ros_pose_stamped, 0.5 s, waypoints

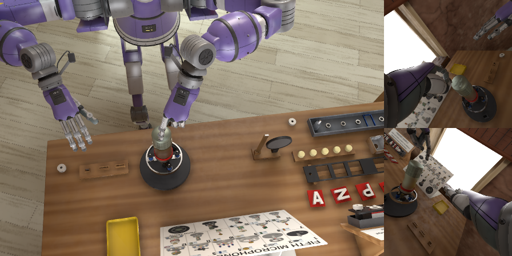R 467 -251 242, 21 7 -98, 92 32 22, 32, tips 63 100 76, 27 142 98, 4 150 106, -17 136 106. L 529 31 301, 0 0 -100, -83 56 0, 0, tips 33 -78 94, 29 -110 121, 5 -41 64, -10 -37 59. Base. Camera 988 -22 1147, -45 10 -89, 17 99 3
right_pose: {position: {x: 0.4670, y: -0.2510, z: 0.2423}, orientation: {x: 0.576, y: 0.810, z: 0.089, w: 0.065}}
right_gripper: {position: 0.0316}
right_thumb: {thumb_x: 0.0627, thumb_y: 0.0996, thumb_z: 0.0761}
right_index: {index_x: 0.0266, index_y: 0.1420, index_z: 0.0979}
right_middle: {middle_x: 0.0043, middle_y: 0.1502, middle_z: 0.1056}
right_ring: {ring_x: -0.0172, ring_y: 0.1365, ring_z: 0.1059}
left_pose: {position: {x: 0.5291, y: 0.0315, z: 0.3013}, orientation: {x: -0.470, y: 0.883, z: 0.001, w: 0.000}}
left_gripper: {position: 0.0000}
left_thumb: {thumb_x: 0.0329, thumb_y: -0.0780, thumb_z: 0.0944}
left_index: {index_x: 0.0290, index_y: -0.1099, index_z: 0.1211}
left_middle: {middle_x: 0.0050, middle_y: -0.0406, middle_z: 0.0639}
left_ring: {ring_x: -0.0096, ring_y: -0.0374, ring_z: 0.0592}
base: {forward: 0.0000, left: 0.0000, turn_left: 0.000}

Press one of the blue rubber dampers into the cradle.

right_pose: {position: {x: 0.4670, y: -0.2511, z: 0.2423}, orientation: {x: 0.576, y: 0.810, z: 0.089, w: 0.065}}
right_gripper: {position: 0.0000}
right_thumb: {thumb_x: 0.0352, thumb_y: 0.0795, thumb_z: 0.0940}
right_index: {index_x: 0.0295, index_y: 0.1128, index_z: 0.1199}
right_middle: {middle_x: 0.0052, middle_y: 0.0397, middle_z: 0.0716}
right_ring: {ring_x: -0.0102, ring_y: 0.0364, ring_z: 0.0701}
left_thumb: {thumb_x: 0.0331, thumb_y: -0.0776, thumb_z: 0.0952}
left_index: {index_x: 0.0291, index_y: -0.1097, index_z: 0.1212}
left_middle: {middle_x: 0.0050, middle_y: -0.0406, middle_z: 0.0638}
left_ring: {ring_x: -0.0094, ring_y: -0.0375, ring_z: 0.0597}
base: {forward: 0.0002, left: 0.0000, turn_left: 0.000}
